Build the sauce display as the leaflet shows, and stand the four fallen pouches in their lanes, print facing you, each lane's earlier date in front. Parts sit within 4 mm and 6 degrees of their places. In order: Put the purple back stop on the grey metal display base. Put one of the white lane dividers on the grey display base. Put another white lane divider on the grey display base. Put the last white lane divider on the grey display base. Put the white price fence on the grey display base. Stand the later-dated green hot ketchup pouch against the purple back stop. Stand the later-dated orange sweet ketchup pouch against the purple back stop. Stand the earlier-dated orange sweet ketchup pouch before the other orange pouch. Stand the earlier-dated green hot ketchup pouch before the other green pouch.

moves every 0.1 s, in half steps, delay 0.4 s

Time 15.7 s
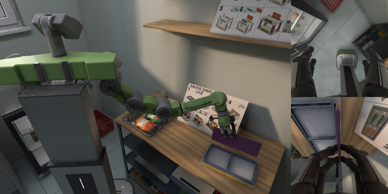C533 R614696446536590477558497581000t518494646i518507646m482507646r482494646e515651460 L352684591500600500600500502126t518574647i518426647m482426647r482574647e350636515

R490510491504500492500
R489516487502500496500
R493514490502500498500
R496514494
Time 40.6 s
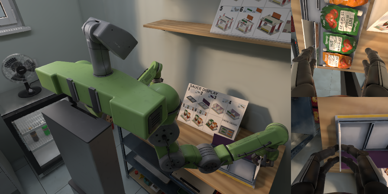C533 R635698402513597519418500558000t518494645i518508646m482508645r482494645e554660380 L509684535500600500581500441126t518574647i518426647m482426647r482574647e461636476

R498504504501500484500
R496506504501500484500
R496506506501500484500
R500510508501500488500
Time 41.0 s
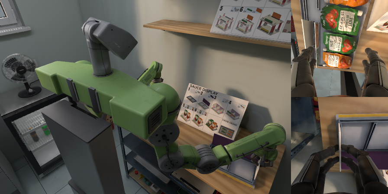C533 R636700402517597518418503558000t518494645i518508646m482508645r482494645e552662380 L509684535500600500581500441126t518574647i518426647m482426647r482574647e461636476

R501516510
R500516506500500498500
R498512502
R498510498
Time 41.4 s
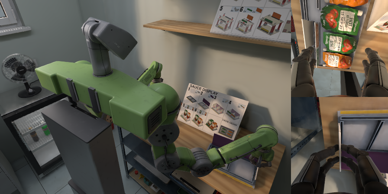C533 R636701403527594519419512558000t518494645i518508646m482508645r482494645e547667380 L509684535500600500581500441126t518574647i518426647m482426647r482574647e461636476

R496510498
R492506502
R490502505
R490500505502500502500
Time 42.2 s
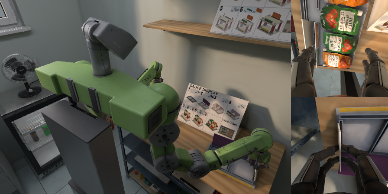C533 R636706405530594519419514558000t518494645i518507646m482508645r482494645e544670380 L509684535500600500581500441126t518574647i518426647m482426647r482574647e461636476

R501502478507500510500
R503508488499502512500
R508506500493502514500
R510506507489502513500
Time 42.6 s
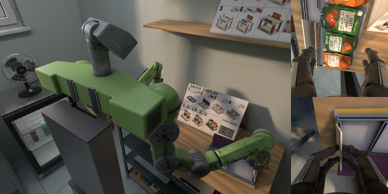C533 R635707404526594521419510557000t518494645i518508646m482508646r482495645e545669380 L509684535500600500581500441126t518574647i518426647m482426647r482574647e461636476

R508506508489500513500i500465476m500466478r500529482
R504504506
R502500504500500500500
R500500504
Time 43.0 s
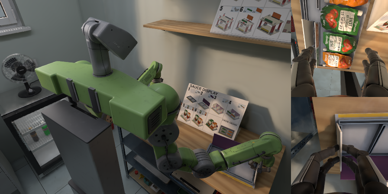C533 R636709402518596521418502558000t518494645i518508646m482508646r482495645e550666379 L509684535500600500581500441126t518574647i518426647m482426647r482574647e461636476

R500502502502500498500
R498500502502500498500
hold
R498500500
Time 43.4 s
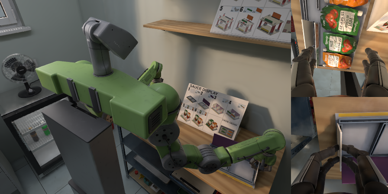C533 R638710403512598517418500558000t518494645i518508646m482508646r482495645e555663381 L509684536500600500581500441126t518574647i518426647m482426647r482574647e461636476

hold
R498498500
R496486500
R496474500
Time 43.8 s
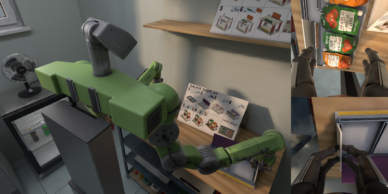C533 R638710404513597518418500558000t518494645i518508646m482508646r482495645e554664381 L509684535500600500581500441126t518574647i518426647m482426647r482574647e461636476

R496466500
R494466498
R490470497
R490474495
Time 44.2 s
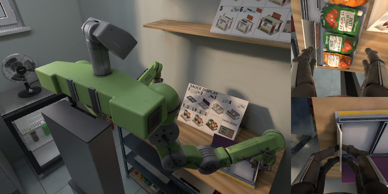C533 R638710404513597518418500558000t518494645i518508646m482508646r482495645e555663381 L509684535500600500581500441126t518574647i518426647m482426647r482574647e461636476

R492484498
hold
hold
hold
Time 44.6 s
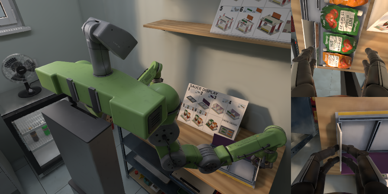C533 R637704403514597518418501558000t518494645i518508646m482508646r482495645e555662381 L509684535500600500581500441126t518574647i518426647m482426647r482574647e461636476

hold
hold
hold
hold
R496500502502498496500
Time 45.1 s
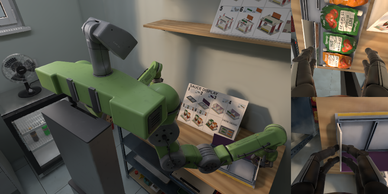C533 R637702403513597518418500558000t518494645i518508646m482508646r482495645e554661381 L509684535500600500581500441126t518574647i518426647m482426647r482574647e461636476

R494500504504498492500
R494502502507496490500
R494500502507496488500
R494504506505498490500r500528483
R492506508504498494500
R494508506
R496508502
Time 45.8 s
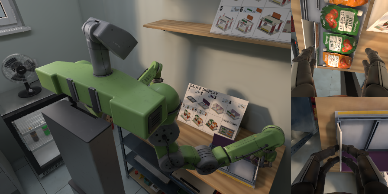C533 R636702404517596521418502557000t518494645i518508646m482508646r482495645e552664380 L509684535500600500581500441126t518574647i518426647m482426647r482574647e461636476

R498510500
R496510500
R494506502
R492504504
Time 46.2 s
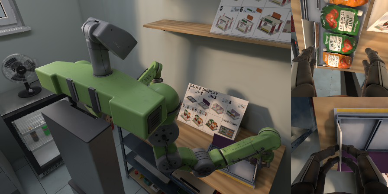C533 R635704405521595524417504555000t518494645i518508646m482508646r482494646e549666380 L509684535500600500581500441126t518574647i518426647m482426647r482574647e461636476

R490500505502500500500
R490500503502500502500
R494502496504500506500
R497502486505500510500
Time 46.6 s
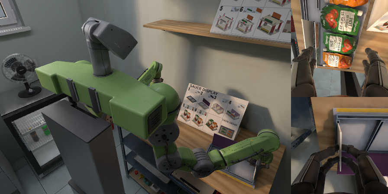C533 R635706405521595524417504555000t518494645i518508646m482508646r482494646e548667380 L509684535500600500581500441126t518574647i518426647m482426647r482574647e461636476

R499502480507502510500
R501502480507502510500
R503508486499502512500
R504510496491500516500
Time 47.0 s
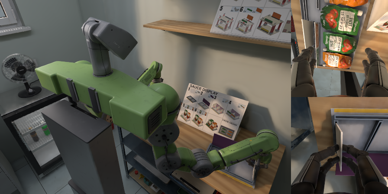C533 R634707406519595525417503555000t518494645i518507646m482508646r482494646e548667380 L509684535500600500581500441126t518574647i518426647m482426647r482574647e461636476

R504514500487500515500
R504512500487502513500
R502508500
R498504500498500504500
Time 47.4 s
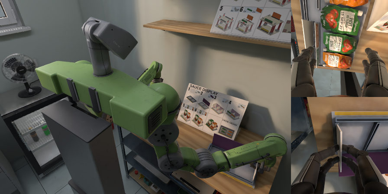C533 R635707403513595529417494555000t518494645i518508646m482508646r482495645e552665378 L509684536500600500581500441126t518574647i518426647m482426647r482574647e461636476

R498502498500500500500
R498504498
R498504500500500500500
hold
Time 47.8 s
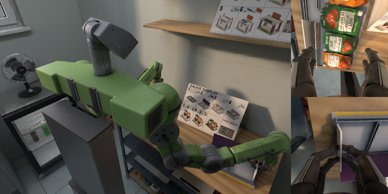C533 R637710404505597523418491556000t518494645i518508646m482508646r482494645e558661380 L509684536500600500581500441126t518574647i518426647m482426647r482574647e461636476

hold
R496504498498500500500t500517490i500472483m500473484r500522488
R496506498t500506497i500490495m500490496r500508497
R496504500498500500500t500499500i500501500m500501500r500499500
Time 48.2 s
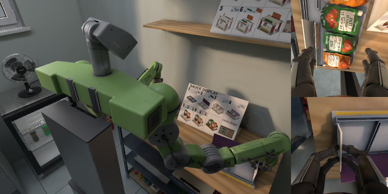C533 R637710405505597524418491556000t518494645i518508646m482508646r482494645e558661380 L509684535500600500581500441126t518574647i518426647m482426647r482574647e461636476

Rt500499500
Rt500498500i500501500m500501500r500499500
R498502498t500498500i500501500m500501500r500498500
Rt500494500i500505500m500505500r500493500
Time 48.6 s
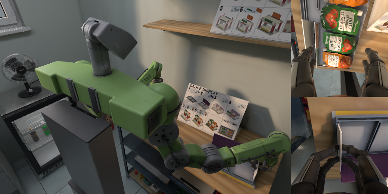C533 R638710404505597523418491556000t518494645i518508646m482508646r482494646e558661380 L509684535500600500581500441126t518574647i518426647m482426647r482574647e461636476

R496492498t500488501i500512500m500512500r500485500
R496470500t500487501i500512500m500512500r500486500
R494446504
R475434527
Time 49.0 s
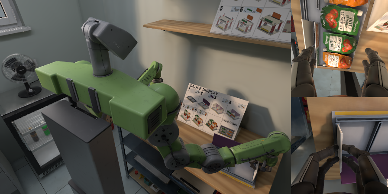C533 R637711404505597523418491556003t518491645i518510646m482511646r482492646e558661380 L509684535500600500581500441126t518574647i518426647m482426647r482574647e461636476

R449438555500504500500
R428454582498510502500
R417472598494516506500
R416484610492520506500
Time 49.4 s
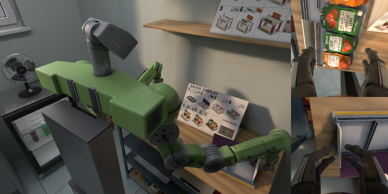C533 R637706405505597523418491556028t518478646i518522646m482522646r482478646e559659381 L509684535500600500581500441126t518574647i518426647m482426647r482574647e461636476

R422486614492520506500
R426486616492520506500
R430482619494522504500
R426482616496522502500
